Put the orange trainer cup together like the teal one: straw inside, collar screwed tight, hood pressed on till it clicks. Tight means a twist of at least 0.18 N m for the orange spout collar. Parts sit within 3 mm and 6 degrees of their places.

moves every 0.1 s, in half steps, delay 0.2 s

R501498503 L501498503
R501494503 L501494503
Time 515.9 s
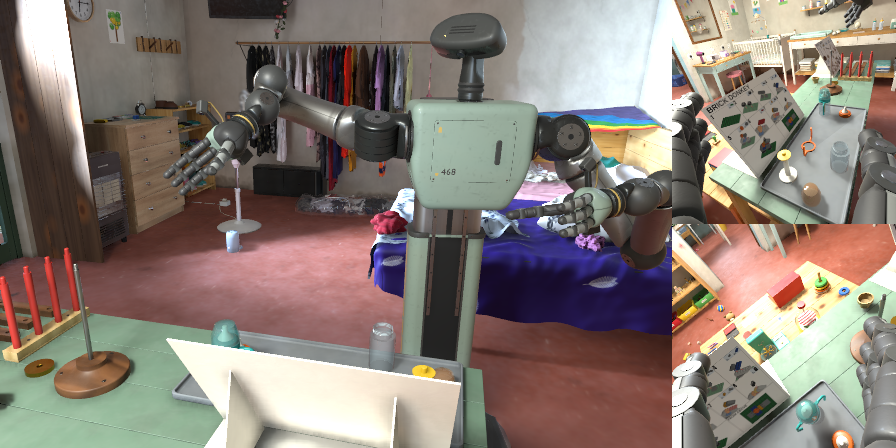C518 R429549476453550427432532566126t500425645i523574647m500574647r477574647e450518602 L593565466405510472475522594126t500576645i523426647m500426647r477426647e692607532

R501484503e500488500 L501486503e500488500
R503472503e500474500 L504474501e499474502
R503462503e500462500 L503462503e499464502
R501452503e499458497 L501454503e501458496
R501446503e499456497 L501448503e501454492
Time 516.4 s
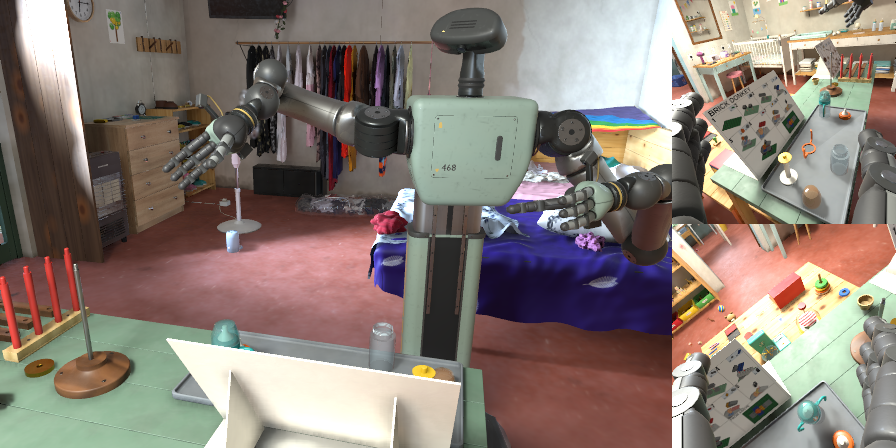C518 R429544476453550427432532566126t500425645i523574647m500574647r477574647e450513602 L593560466405510472475522594126t500576645i523426647m500426647r477426647e692602532

R502452501e499458497 L502452501e501456496
R504456501e499458497 L502456501e501458498
R503456503e500458500 L501456503e500460500
R501454503e500458500 L503456503e500458500
R501458503e498460499 L503460503e499460502
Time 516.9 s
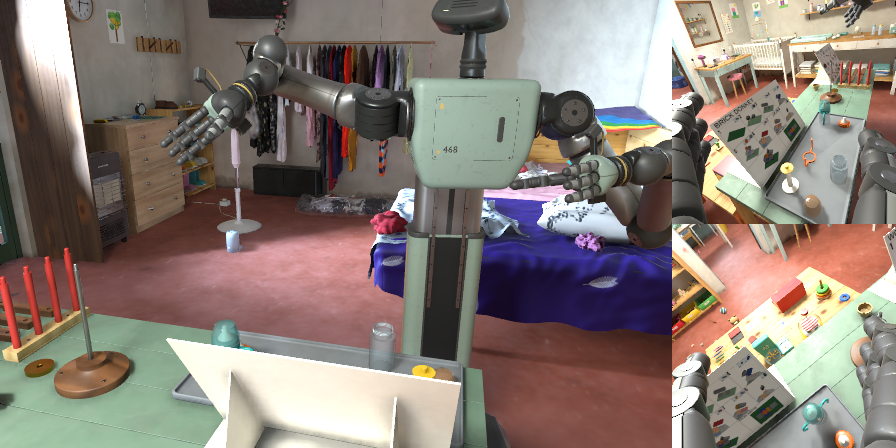C518 R429531476453550427432532566126t500425645i523574647m500574647r477574647e450502602 L593547466405511472475522594126t500576645i523426647m500426647r477426647e693589531

R504460501e498460499 L501460503e499460502
R504456501e500458500 L501456503e500458500
R501456503e500458500 L501458503e500458500
R501456503e500458500 L504458501e500460500
R503458503e500460500 L504460501e500460500
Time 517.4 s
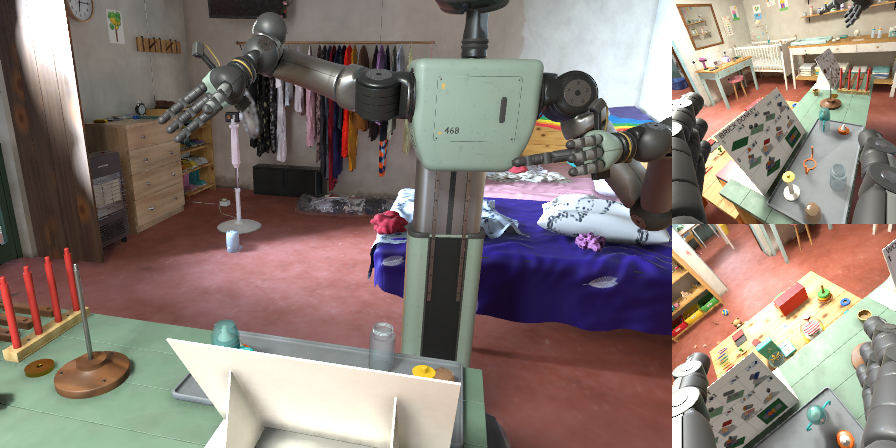C518 R429519476453550427432532566126t500425645i523574647m500574647r477574647e450490602 L593536466405511472475522594126t500576645i523426647m500426647r477426647e693578531

R503458503e500460500 L503458503e500460500
R501460503e498460499 L501460503e499460502
R501464503e498460499 L501464503e498462506
R501474503e500466500 L501476503e496470509
R503486503 L503488503e498486506
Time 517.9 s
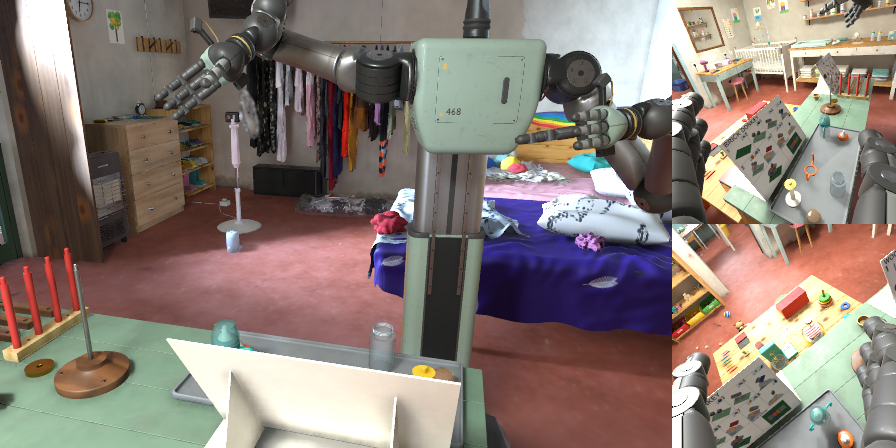C518 R429509476453550427432532566126t500425645i523574647m500574647r477574647e450479602 L593525466405511472475522594126t500576645i523426647m500426647r477426647e692567531

Le499496502
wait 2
R501498503 L501498503
hold
B498495504
B494485513
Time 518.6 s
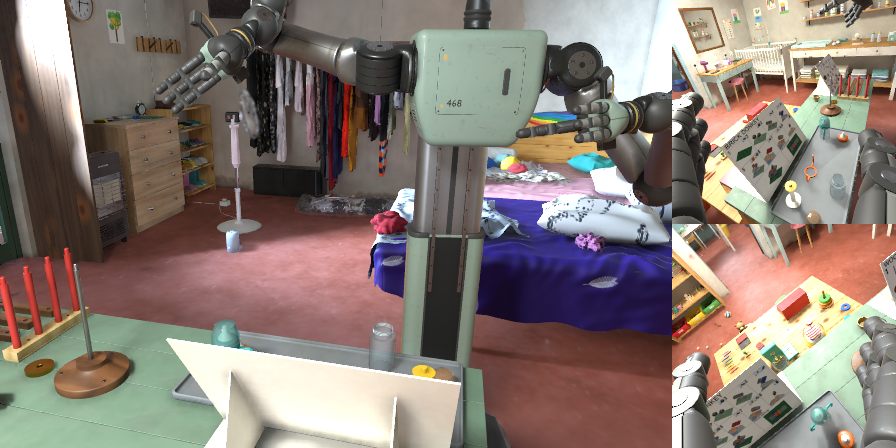C518 R429508476453550427432532566126t500425645i523574647m500574647r477574647e450477602 L593524466405511472475522594126t500576645i523426647m500426647r477426647e692565532

B490472524
B486460533
B483450541
B481444546
B480441548
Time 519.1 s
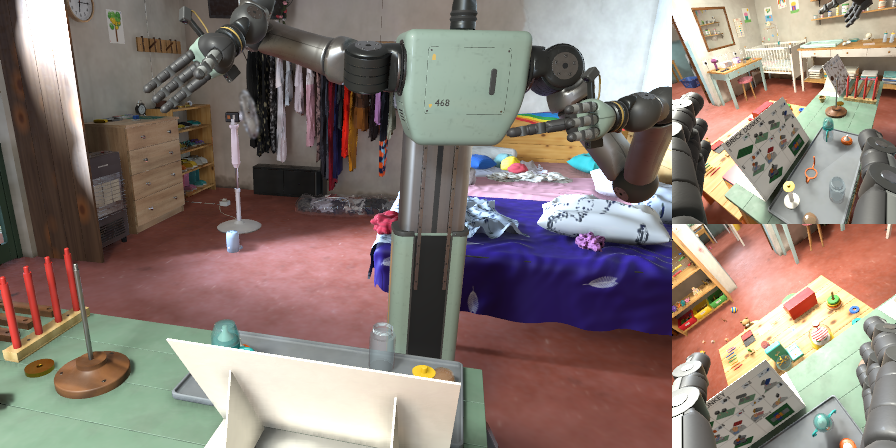C518 R424507468460550423426532559126t500425645i523574647m500574647r477574647e432477596 L588524474408510463466522591126t500576645i523426647m500426647r477426647e679565549

B480443548
B482446546
B484453540
B487461533
B490472524
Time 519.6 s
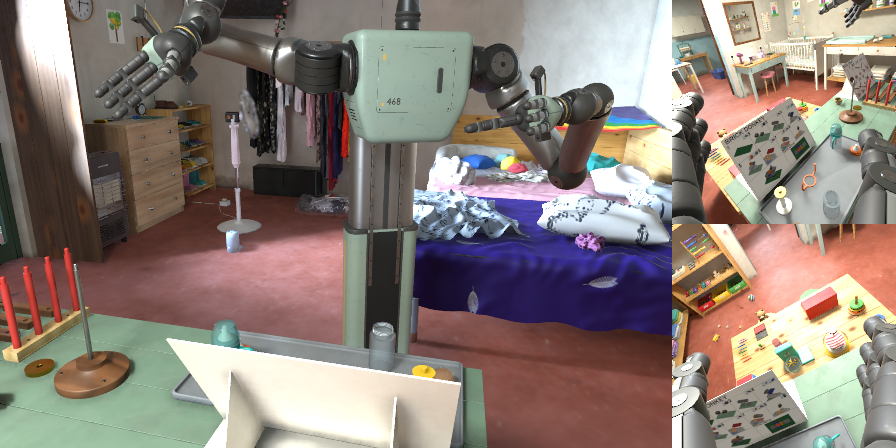C518 R413508452475550417417532545126t500425645i523574647m500574647r477574647e400477578 L574524486416511447451523584126t500576645i523426647m500426647r477426647e652565577

B494484513
hold
hold
hold
hold
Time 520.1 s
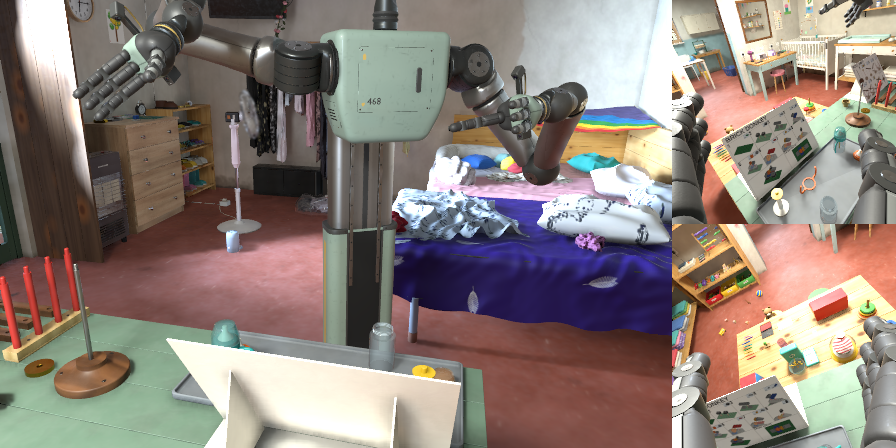C518 R412507447478550416415532541126t500425645i523574647m500574647r477574647e392476573 L571524489418510443447522581126t500576645i523426647m500426647r477426647e644565583

hold
hold
hold
hold
hold
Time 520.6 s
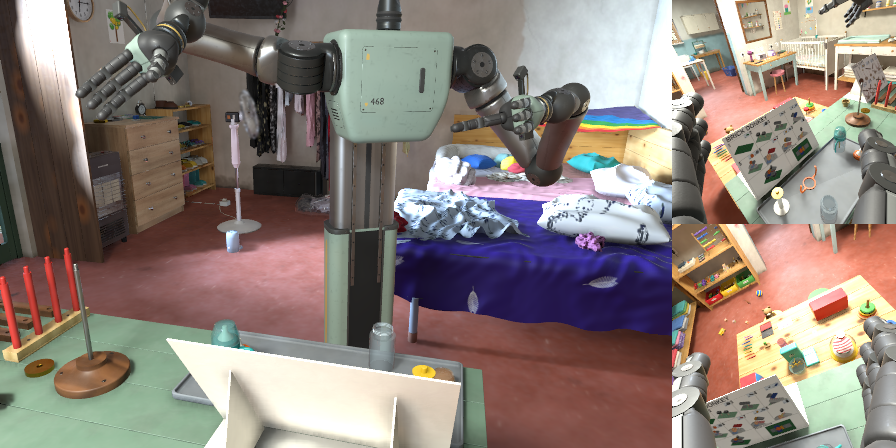C518 R411508447478550416415532541126t500425645i523574647m500574647r477574647e392477573 L571524489418511444447522582126t500576645i523426647m500426647r477426647e644565583

hold
Ri500504498r500504498
Ri500513494r500513494
Ri500518490r500518490
Ri500524485r500524485
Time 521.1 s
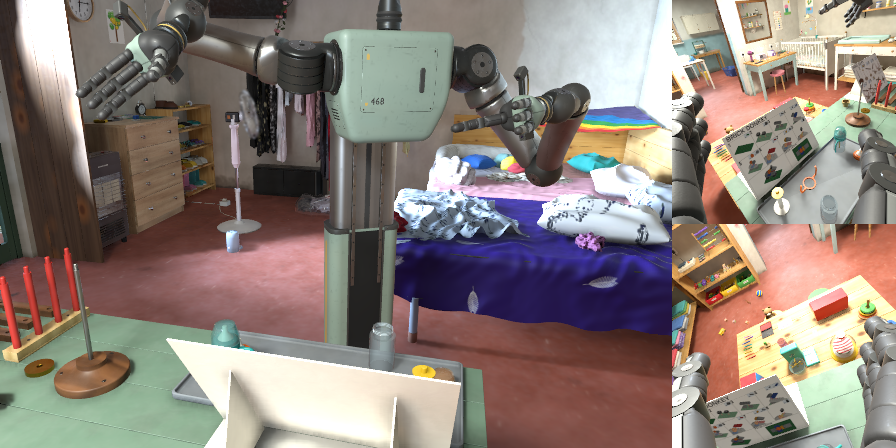C518 R412507447478550416415532541126t500425645i523577645m500574647r477577645e392477573 L571524488418510444447522582126t500576645i523426647m500426647r477426647e644565583

Ri500516489r500516489
Ri500512491r500512491
hold
hold
hold
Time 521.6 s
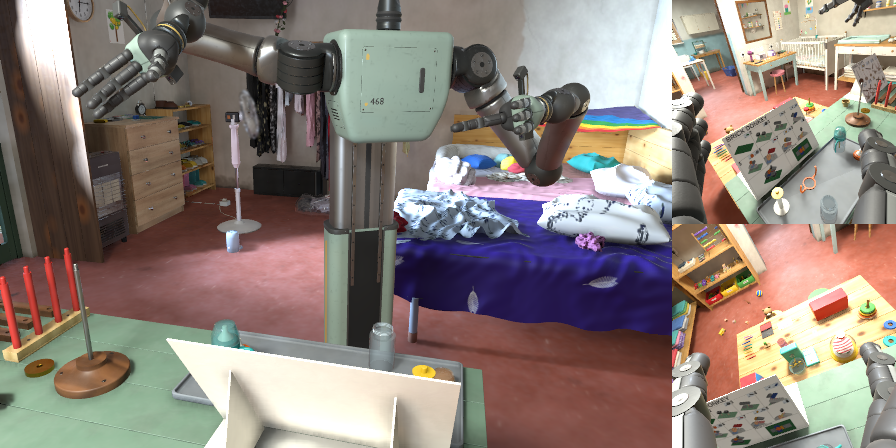C518 R412507447478550416415532541126t500424645i523601630m500574647r477601630e392477573 L571524488418511444447522582126t500576645i523426647m500426647r477426647e644565583

Ri500501499r500501499 Li500496498r500496498
Li500487494r500487494
Li500480490r500480490
Li500477485r500477485
Li500483487r500483487
hold
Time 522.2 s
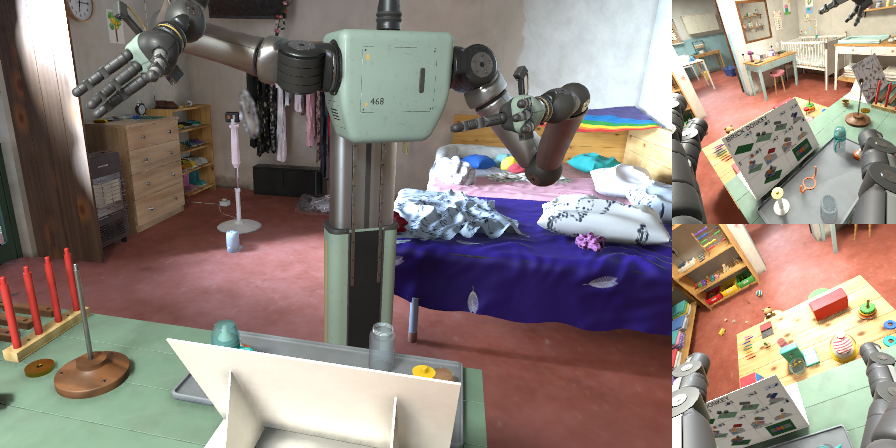C518 R412507447478550416415532541126t500424645i523602629m500574647r477602629e392477573 L571524488418511444447522582126t500576645i523407637m500426647r477407637e644565583

Li500492493r500492493
hold
Rt500501500m500499500 Li500496496r500496496
R507508505501504492500t500505500m500495500
R512522507501508479500t500508500m500492500
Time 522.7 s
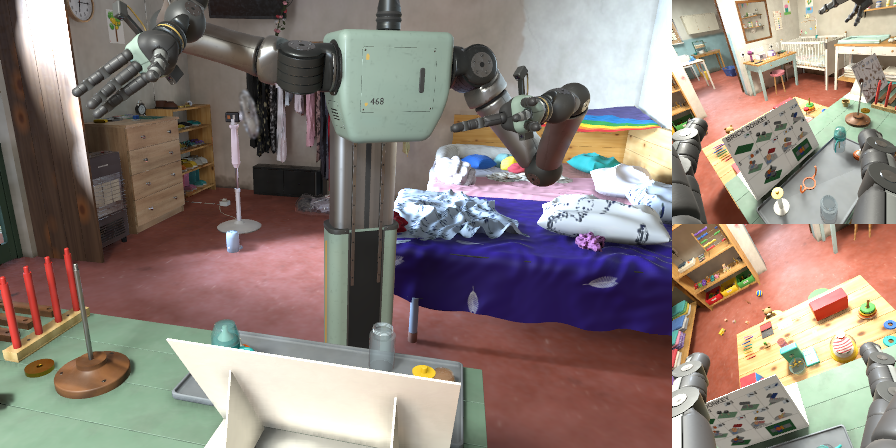C518 R412507447478550416415532541126t500425645i523602629m500574647r477602629e392477573 L571524488418511444447522582126t500576645i523397629m500426647r477397629e644565583

R524546509504514461500t500510500m500490500
R536568512508522445500t500510500m500490500
R546586513511532431500t500509500m500489500 Li500499500r500499500
R553598513516540423500t500508499m500489499
R555604512520544420500t500506499m500489499
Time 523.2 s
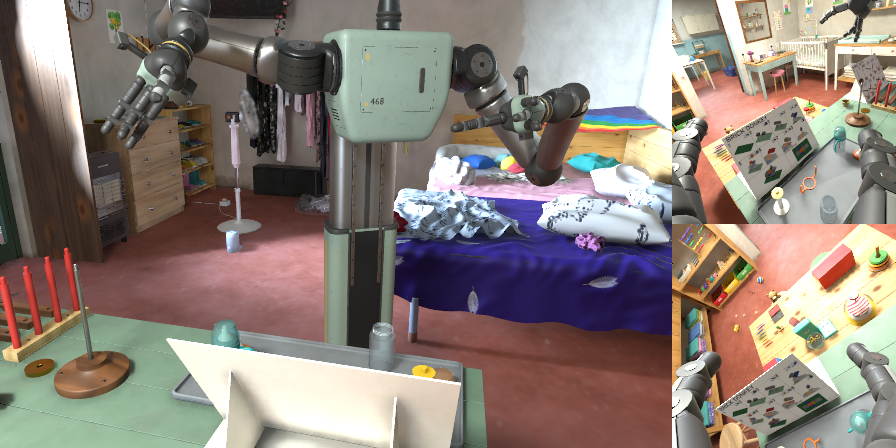C518 R420523449488562423443560557105t500437646i523602629m500560647r477602629e391478569 L571524489418511444447522582126t500576645i523398629m500426647r477398629e644565583

R553604512523548421500t500506500m500489500e492522454
R556604510526552424500t500507500m500489500e491528445
R557604509531554430500t500508500m500489500
R555604508534558434500t500509500m500488500
R555604506539560438500t500509500m500488500
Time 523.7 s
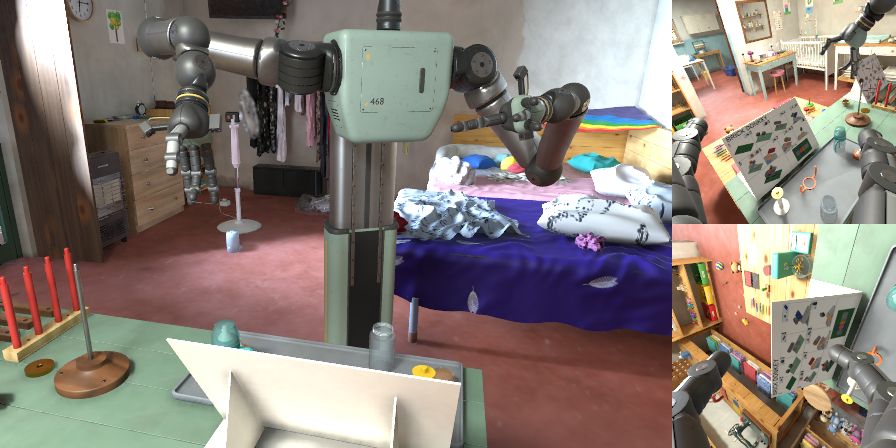C518 R435552452508580441522556580079t500446645i523602629m500543646r477602629e389484556 L571524489418511444447523582126t500576645i523397629m500426647r477397629e644565583

R554602503541562443500t500509500m500488500
R554604503544564446500t500509500m500488500
R555604502546566451500t500509500m500489500
R555604502551566455500t500509500m500495500
R556604500553566460500t500510500m500495500
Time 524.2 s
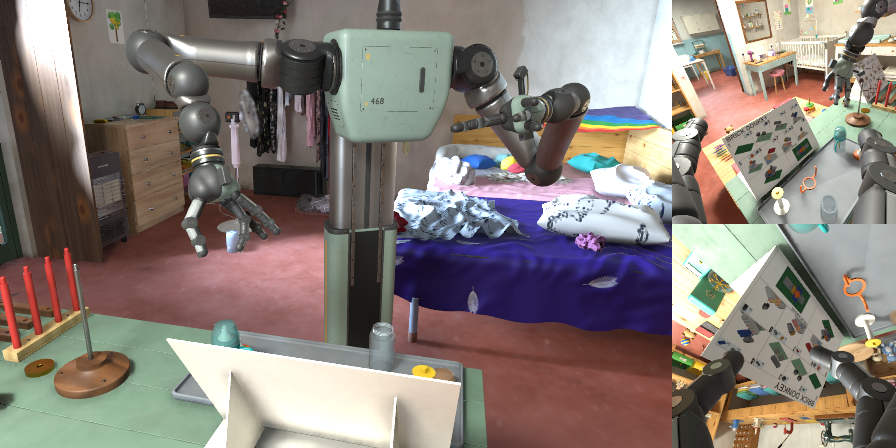C518 R450582453526590467582497557051t500458645i523602629m500527647r477602629e391494535 L571524488418511444447522582126t500576645i523397629m500426647r477397629e644565583

R555602497556568465500t500511500
R555604497558568471500t500512499m500498500
R555604495560566476500t500503499m500495499
R558606494565566482500t500515496i500497502m500478492r500497502
R554602493564564488500t500502500i500500501m500501500r500500501e576580418
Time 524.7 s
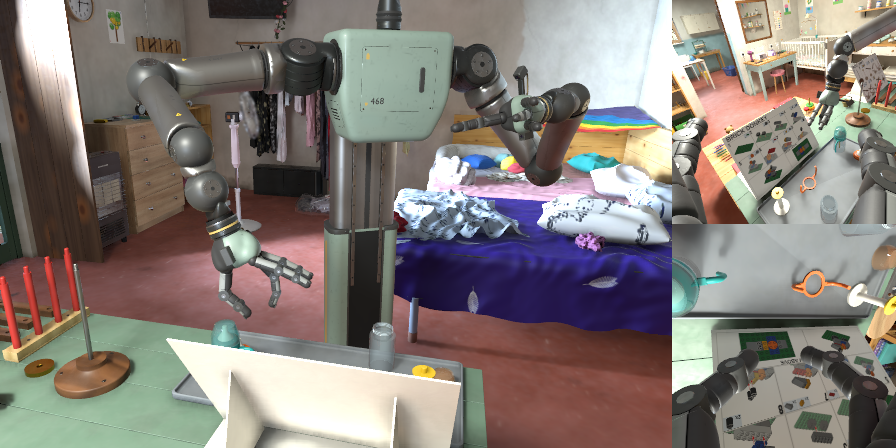C518 R466611452543590496589457484033t500471645i523602629m500522646r477602629e401512513 L571524488418511444447522582126t500576645i523397629m500426647r477397629e644565583

R550594493560558493500t500504500i500501500m500505501r500501500
R543580493555548497500m500512504
R531560497540534500500t500501501
R519536496523522500500
R506516500510510502500
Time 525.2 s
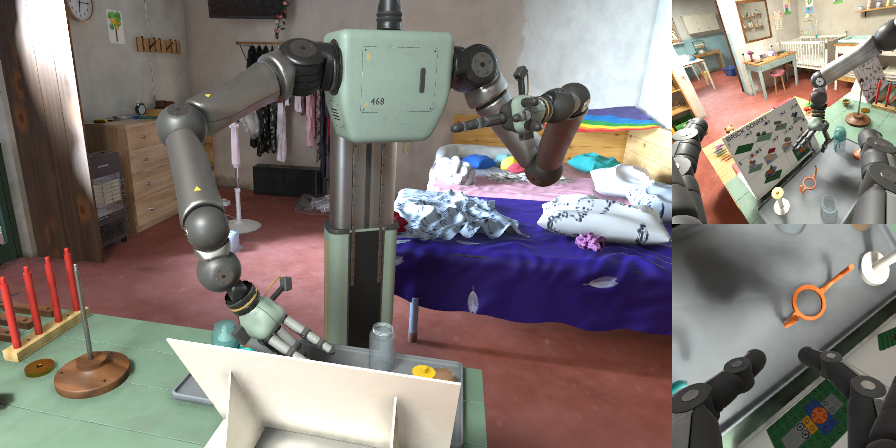C518 R479635450553583520564477427028t500475644i523603629m500521646r477603629e422531495 L571524488418511444447522582126t500576645i523397629m500426647r477397629e644565583

hold
hold
R500498500500500500500
hold
hold
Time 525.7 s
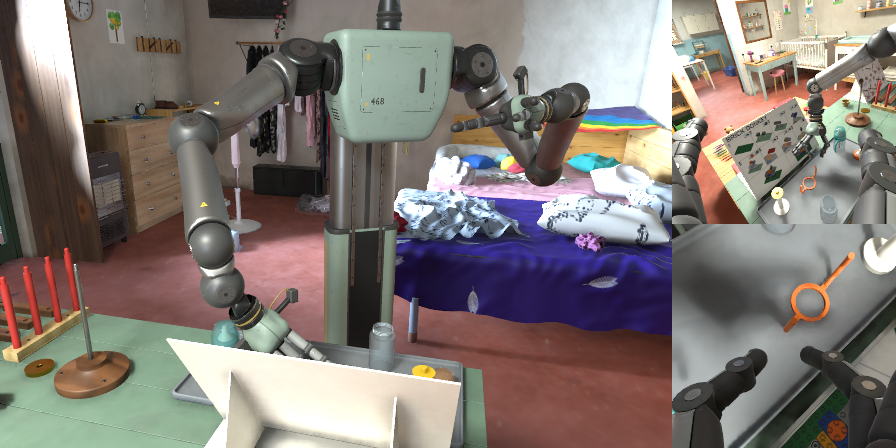C518 R480638450553582522561481423028t500476645i523602630m500522647r477602630e425533494 L571524489418511444447522582126t500576645i523397629m500426647r477397629e644565583

R501496503
hold
R503500503t500503500m500497500
R507502505498502499500t500507498i500499500m500489497r500499500
R511508504t500501500i500501499m500499500r500501499
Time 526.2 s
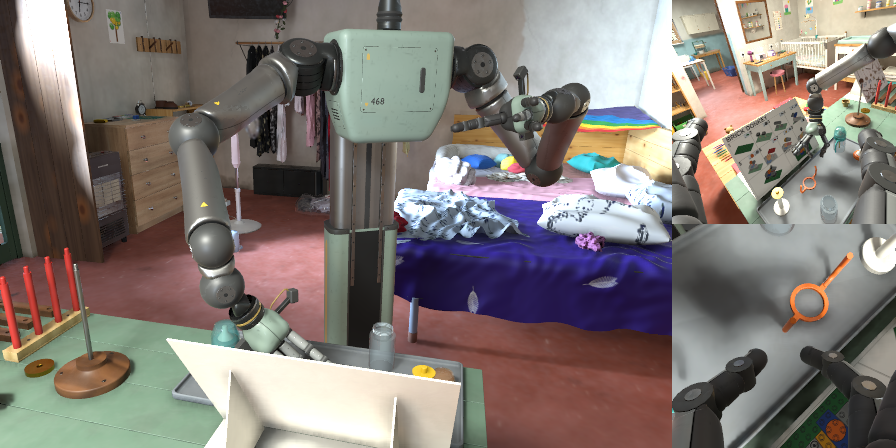C518 R480638450553582522561481423027t500477645i523602630m500522647r477602630e425533494 L571524489418510444447522582126t500576645i523397629m500426647r477397629e644565583

R516518508t500504499i500501499m500495498r500501499
R524528511t500500501i500504496m500503501r500504496
R525536512
R526536510
R522536510
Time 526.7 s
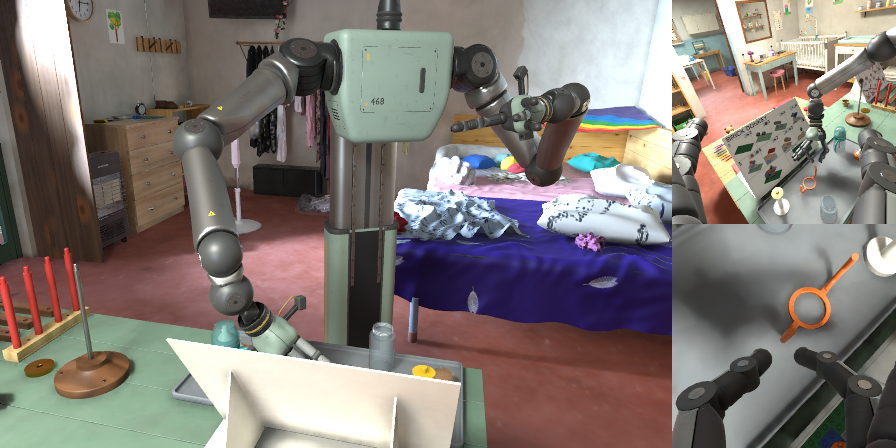C518 R485644452554582521560480422020t500480645i523600631m500517646r477600631e428537494 L571524488418511444447522582126t500576645i523397629m500426647r477397629e644565583

R518528509
R511516506
R505508504
hold
hold
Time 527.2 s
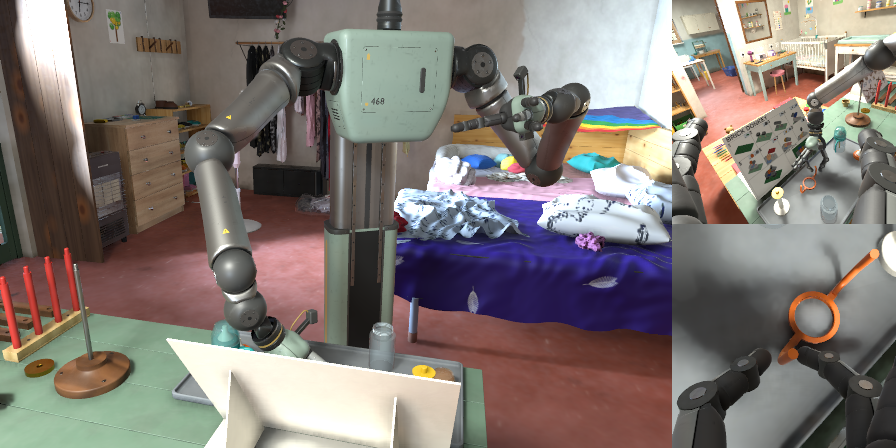C518 R489651453554582521560481422021t500480645i523600632m500518646r477600632e433542493 L571524488418510444447522582126t500576645i523397629m500426647r477397629e644565583

R501498503
hold
hold
hold
R501496503
R500496504
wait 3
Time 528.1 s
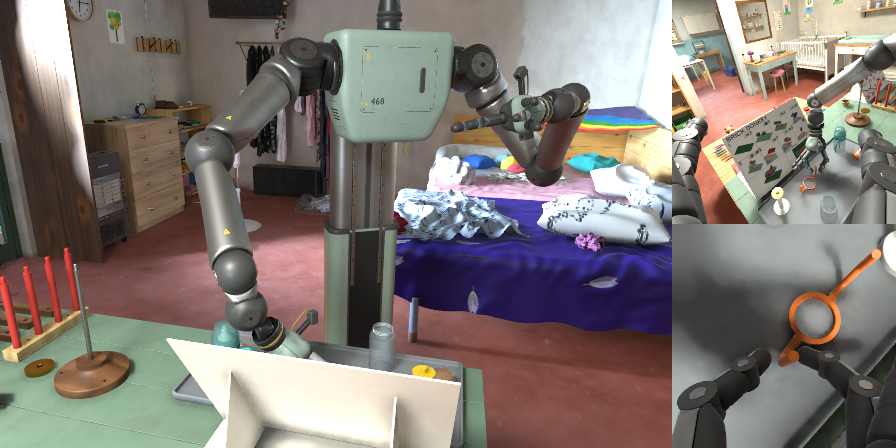C518 R489651454554582521560480422021t500480645i523600632m500518646r477600632e432542494 L571524488418510444447522582126t500576645i523397629m500426647r477397629e644565583

Rt500504500i500503497m500498500r500503497 Lt500497500m500503500
R500498500t500506500m500496500 Lt500494500m500507500
R498500499 Lt500491500m500510500
Rt500506500i500503497m500496500r500503497 Lt500489500m500511500
Rt500506500m500496500 Lt500490500m500511500
Rt500505500m500496500 L500498504498500499500t500492500m500511500
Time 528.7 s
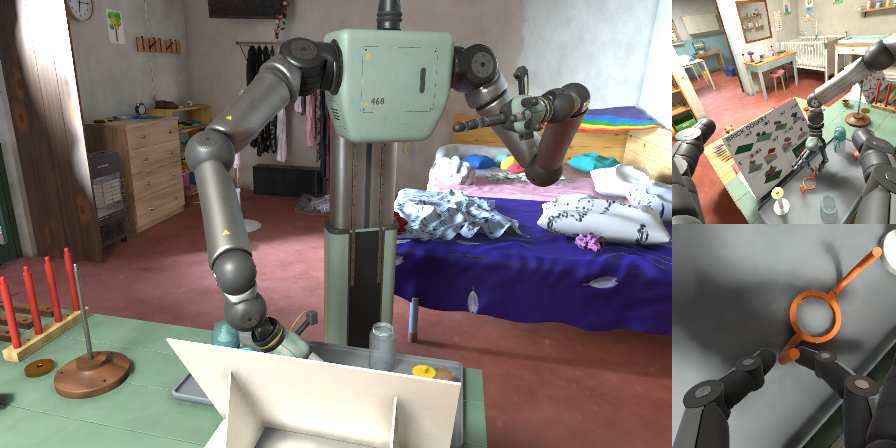C518 R489651453554582521560480422012t500485645i523599632m500515646r477599632e433542493 L571524488418510444447522582113t500567645i523397629m500436647r477397629e644565583

R499498502t500506500m500496500 Lt500494500m500511500
Rt500506500m500495500 L499498502500500500500t500494500m500511500
Rt500503498i500503497m500495498r500503497 L499500502t500494499m500510500
Rt500507496i500501499m500488494r500501499 Lt500493499m500504500
R501496503t500511493i500498502m500481490r500498502 Lt500492499m500504500
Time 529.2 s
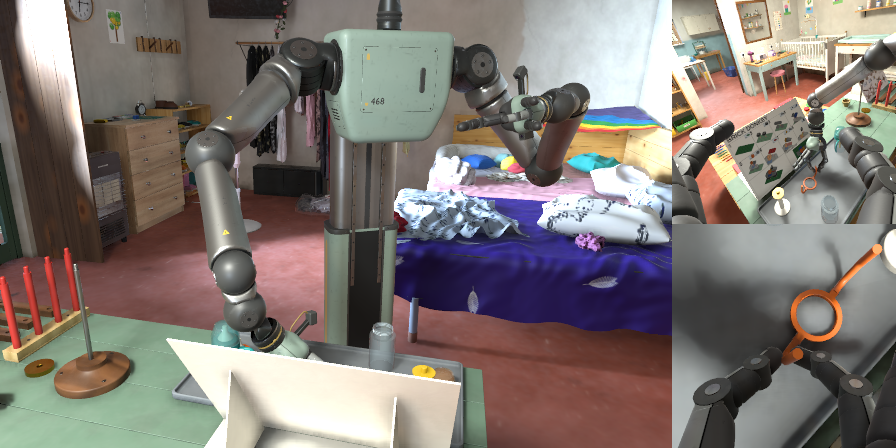C518 R489651453554582521560480422004t500490646i523599633m500512647r477599633e433542493 L571524488418511444447523581087t500557646i523397629m500452647r477397629e644565583

R501490503t500512494i500495504r500495504 Lt500491500
R501478503t500512494i500494504m500482491r500494504 Lt500501500m500504500
R500464500498498499500i500494504m500482492r500494504 Lt500497500i500503502m500512499r500503502
R506446496493488491500i500495503r500495503 L499500504502500501500t500501500i500501500m500501500r500501500
R513432488487474482500i500493504r500493504 L495506507505500504500t500496500i500499499m500498500r500499499
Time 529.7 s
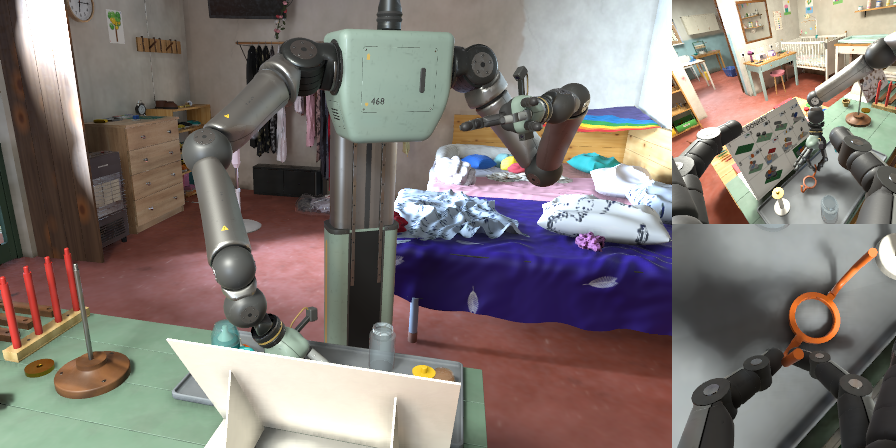C518 R489647453554582521560480423002t500491644i523592638m500511646r477592638e430540494 L571524488418510444447523581075t500551645i523398630m500458647r477398630e644565583

R525426479477458470500 L488522510510498508500t500496500
R535428475468446460500t500511495i500493504r500493504 L477540515519498512500
R541434475462440454500i500494503r500494503e536472460 L465564519530498518500t500497500
R548436475456438447500 L457584518536496522500
R550440480450440445500i500496502r500496502 L454596515540496526500
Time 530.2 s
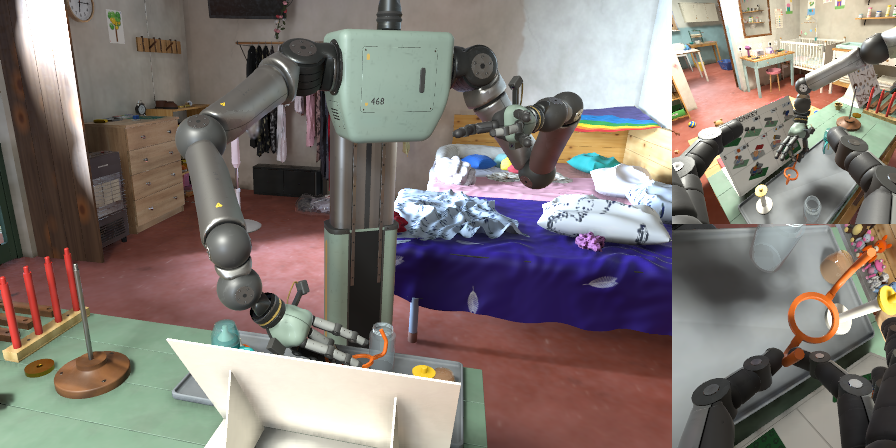C518 R497628447567569527573444461002t500491644i523583643m500511646r477583643e431532489 L566533491418511444444505583073t500547645i523397628m500457647r477397628e639569589

R550446487447444443500i500496502r500496502 L453600510541496526500
R549450495443450440500 L456604503541496526500
R551452502442454439500 L459608495542496524500
R548458509440460439500 L463610486542494524500
R543460516439464436500 L463614480544494525500e442524500
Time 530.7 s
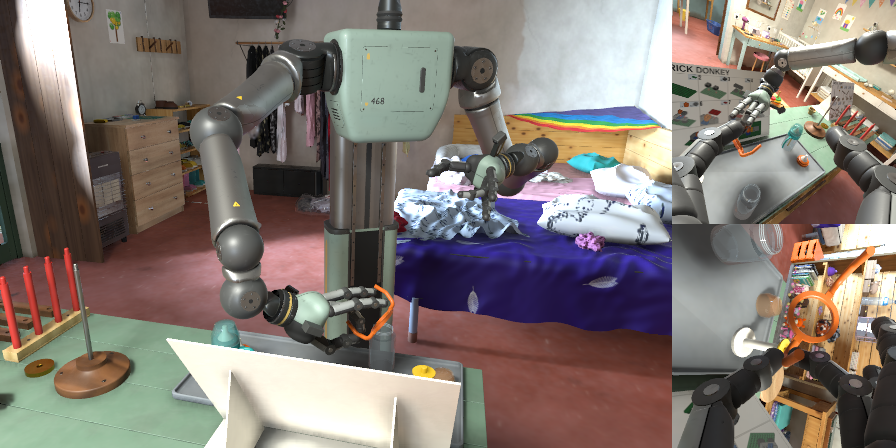C518 R510613444582544536534411530002t500491644i523578645m500511646r477578645e440529482 L554561492417512445446460574072t500546645i523397628m500456647r477397628e623578600

R537466527437470435500 L466618472542494524500
R533470532435476435500 L470618467542494524500
R523478534441482441500 L475608465538496523500
R516484532451488449500 L479592464532496518500
R509490527463494462500 L487568472524496511500
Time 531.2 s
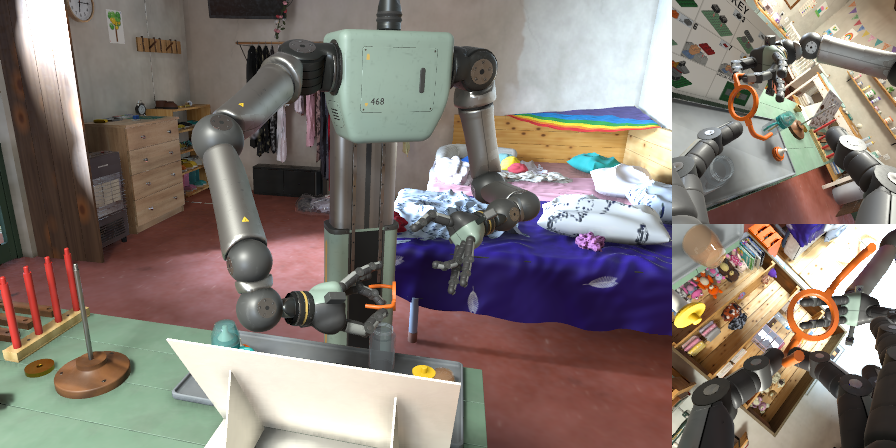C518 R520604451589515543473443578002t500491644i523578645m500511646r477578645e439534485 L545592483416513447457424549072t500546645i523397628m500456647r477397628e610583596

R506494519479498477500 L495542485515498506500
R503496510491498490500 L500518496507498503500
R502498505497500497500
hold
hold
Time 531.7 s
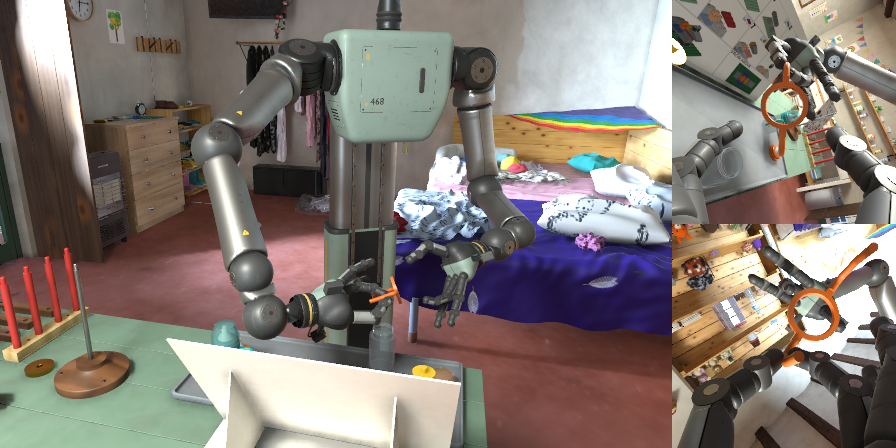C518 R521603454590505544461466585002t500491644i523578645m500511646r477578645e438537487 L542603479417514447462415537072t500546645i523397628m500456647r477397628e606584591

hold
hold
hold
L502496505
hold
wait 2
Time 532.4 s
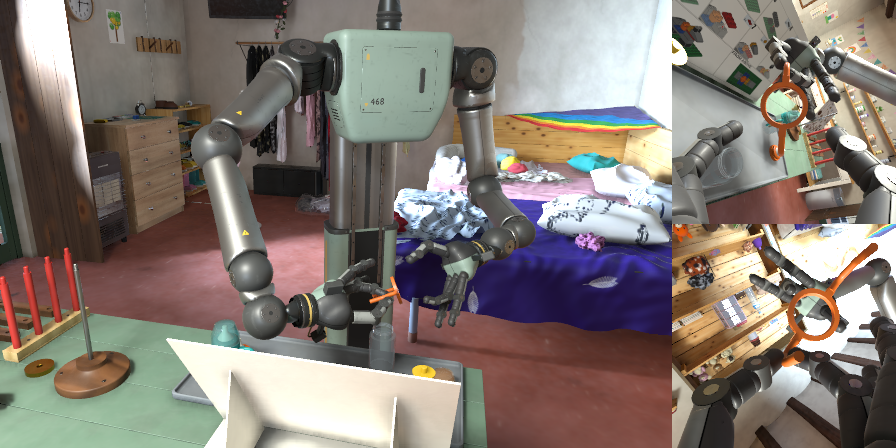C518 R521603454590505543461466585002t500491644i523578645m500511646r477578645e438537488 L543603479417514446462415537072t500546645i523397628m500456647r477397628e607584591

L498502499497502503500t500498500m500502500
Rm500481491 L496506494492504503500t500497500i500502501m500506500r500502501
L487508489490506503500t500499500i500501501m500501500r500501501
L478508485492506505500t500498500m500504500
L469508480492504503500t500499500m500498500
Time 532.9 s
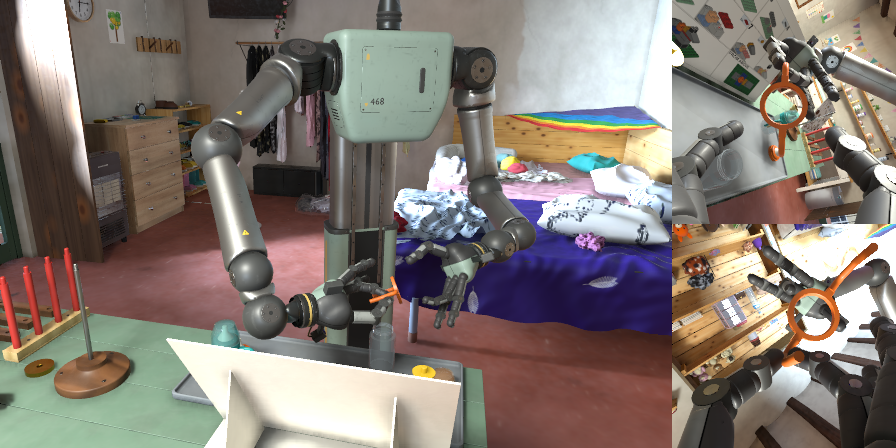C518 R521603454590505543461465585002t500491644i523578645m500511646r477578645e438537488 L542604478415511448464416541068t500545645i523398629m500459647r477398629e606584588

L461506479495502502500
L463502480m500498500
L467502485
L480500490
L489500494
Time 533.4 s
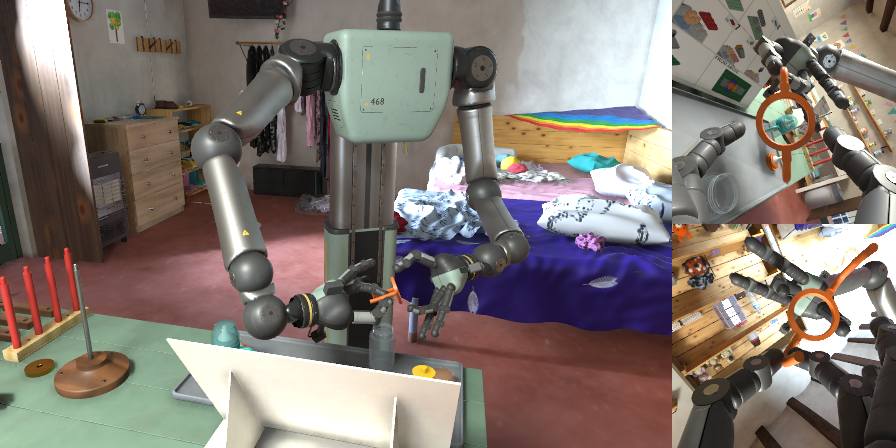C518 R521603454590505543461465585002t500491644i523578645m500511646r477578645e438537488 L532606472414506450467417546068t500544645i523398629m500458647r477398629e602584580

L496498499
hold
hold
hold
Lt500497500m500503500
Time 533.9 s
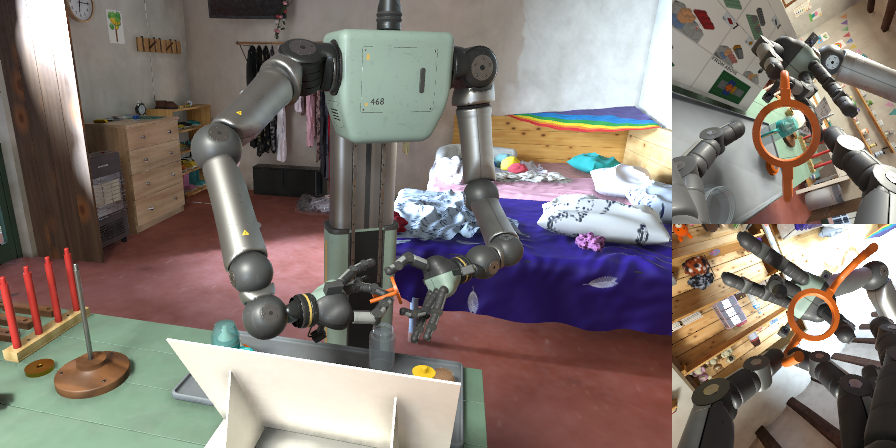C518 R521603454590505543461466585002t500491644i523578645m500511646r477578645e438537488 L530606470414506450467417546067t500544645i523398629m500458647r477398629e600584579

Lt500495500m500505500
hold
Lt500495500m500505500
Lt500495500m500505500
Lt500495500m500505500
Lt500495500m500505500
Lt500498499m500504499
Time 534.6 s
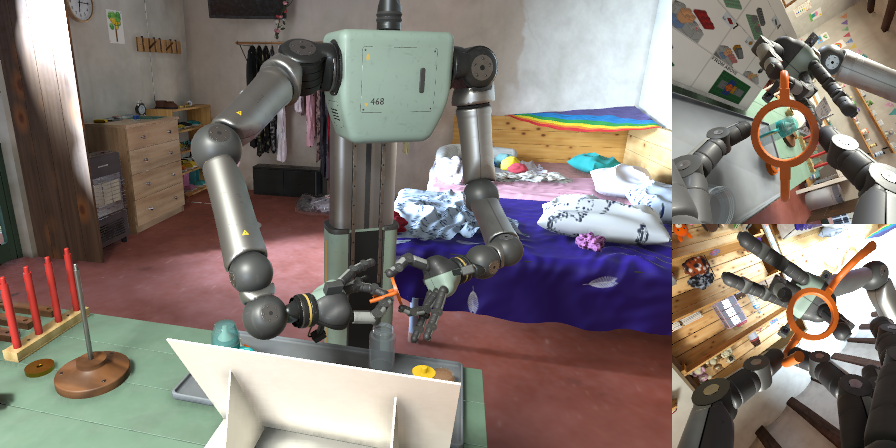C518 R521603454590505543461466585002t500491644i523578645m500511646r477578645e438537488 L530606470414506450467417546054t500537645i523398629m500465647r477398629e600584579

Lt500493499i500504503m500512498r500504503
Lt500488497i500506505m500519495r500506505
Lt500486497i500506505m500520495r500506505
Lt500485497i500506505m500520495r500506505
Li500506505m500520495r500506505
Li500507505r500507505
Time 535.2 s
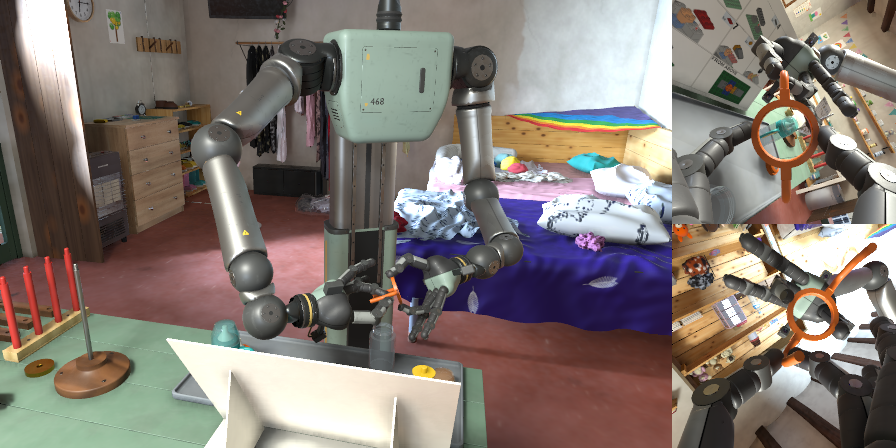C518 R521603454590505543461465585002t500491644i523578645m500511646r477578645e438537488 L530606470414506450467417546052t500536645i523404634m500467646r477404634e600584579

Li500507504r500507504
Rt500505498m500490496
Rt500501500m500499500 Li500506504r500506504
Rt500499500m500501500 Li500507504r500507504
hold
Rt500499499m500500499 Li500503502r500503502
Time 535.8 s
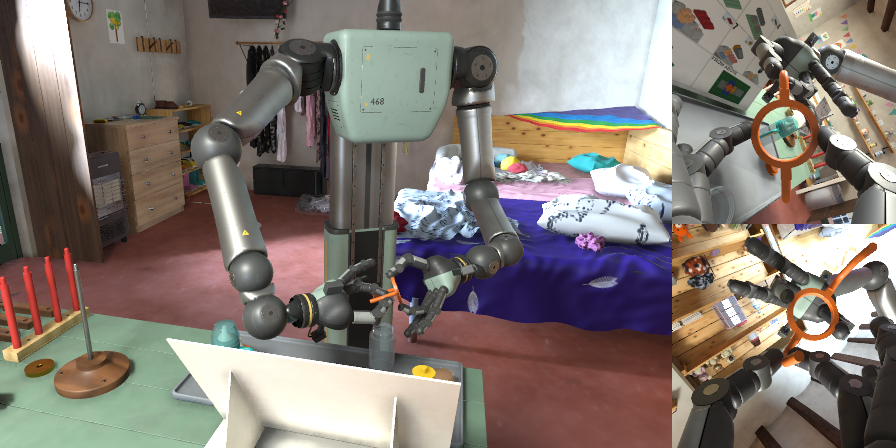C518 R521603454590505543461465585004t500490645i523578645m500512646r477578645e438537488 L530606470414506450467417546052t500536645i523413641m500467646r477413641e600584579

Rt500499499m500501499 Li500503501r500503501
R497498501t500495500i500502499m500505500r500502499
R490496498t500488500i500513493m500510500r500513493 Li500501500r500501500
R477496493t500486500i500516491m500512500r500516491 L504496506i500502501r500502501
R460496487499500502500t500486500i500515491m500512500r500515491 L508490507499500497500
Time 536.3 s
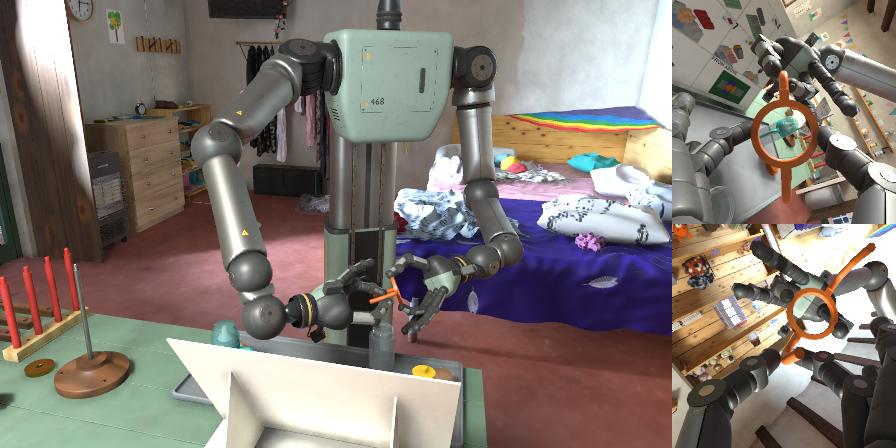C518 R520603454590505543461465585013t500485644i523581644m500517646r477581644e438537488 L530606470414506450467417546052t500536645i523420644m500467646r477420644e600584579

R450492496499500508500t500487500i500512491m500512500r500512491 L508474512497498490500
R446488514499500519500t500487501i500510492m500512501r500510492 L505452515494496481500
R442488540501502532500t500487500m500512500 L496432516492496469500
R442490568500504545500t500487500i500505496m500512500r500505496 L487422517492496459500
R442494585500506551500t500487500m500512500 L484432515491496452500
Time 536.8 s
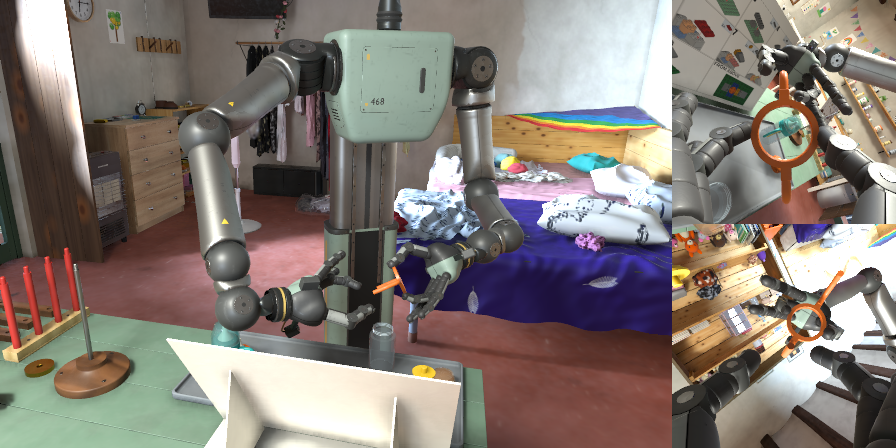C518 R506601455589518542467460586050t500467645i523600631m500534647r477600631e427527489 L531597473417517447455425548052t500536645i523422645m500467646r477422645e602584585

R442502587498508557500t500487500m500512500 L484454515492498448500
R439512582497510559500t500487500m500512500 L485486516492500448500
R436520574497512559500m500507500 L487516517494502448500
R430528566495514558500 L490546520494504447500
R425536557493516557500 L492576522497506445500
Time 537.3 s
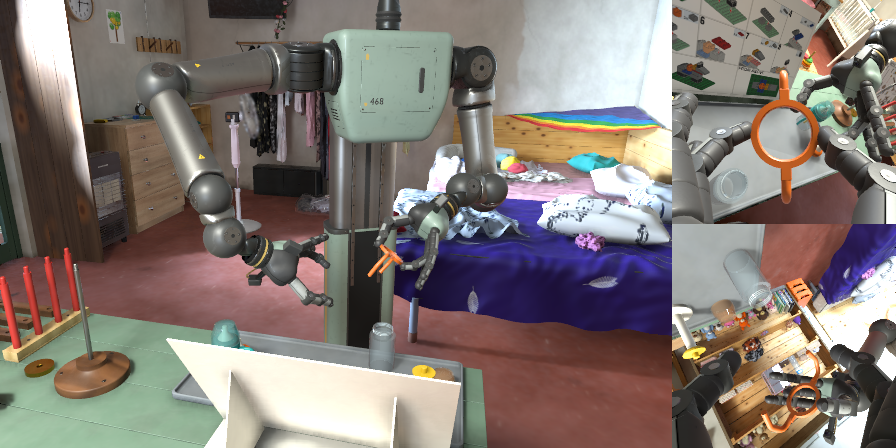C518 R489605477572561533499453588083t500450645i523603629m500551647r477603629e406507504 L527590476434550444425458551052t500536645i523422645m500467646r477422645e604584581

R421546551493518557500 L493606523499508446500e509498499
R415554543491520557500 L497626525501508451500e524494494
R413562533488522555500 L503626520502508460500e528492487
R409572526484522554500 L504608517502506473500e522494482
R410574517484522549500 L503576510500504483500
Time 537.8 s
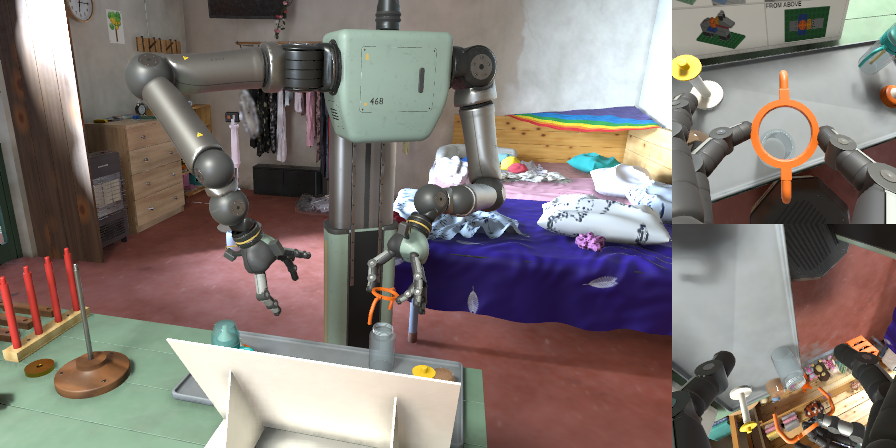C518 R465619489535592517537470588086t500447645i523603629m500551647r477603629e398505516 L525619482459575448418495557052t500536645i523422645m500467646r477422645e607583579

R415572509484520543500 L500540504
R430560505487516534500e509520488 L501516503
R454540504492510522500e509518488
R476520502493506512500e504510495
R494506500
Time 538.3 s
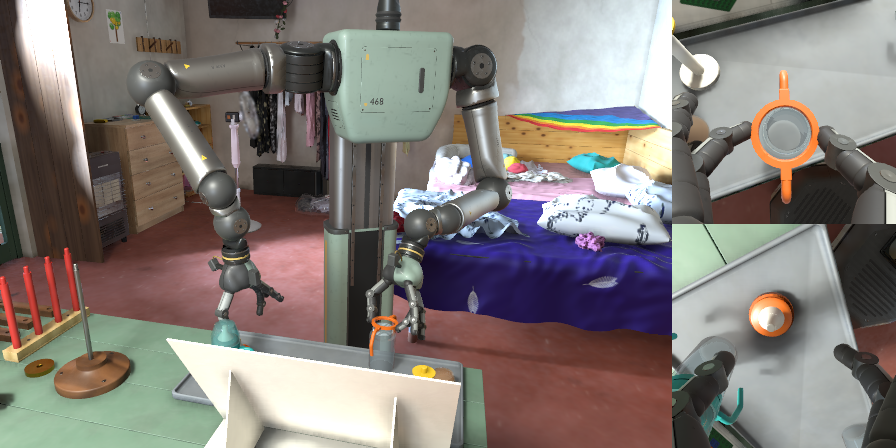C518 R444637491502600502557497582086t500447645i523603629m500551647r477603629e399509515 L525630483464578449419501559052t500536645i523422645m500467646r477422645e609582578

R499500502499502502500
hold
hold
Rt500499500i500499501m500501500r500499501
Rt500493501i500492506m500507501r500492506
Rt500485501i500483512m500515501r500482512
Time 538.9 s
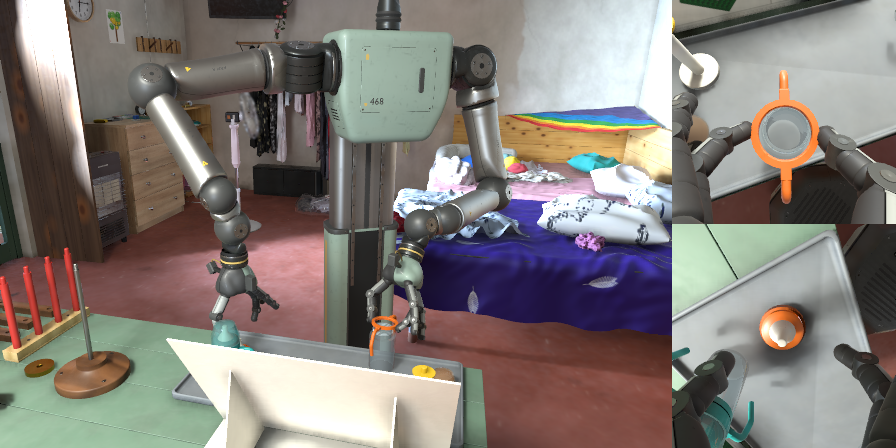C518 R443638490500600500558500581086t500447645i523602629m500551647r477602629e399509515 L525630483464578449419501559052t500536645i523422645m500467646r477422645e609582578

Rt500481501i500475515m500519500r500478514
Rt500483500i500478512m500513500r500479512
Rt500489499i500486507m500510499r500486507
hold
hold
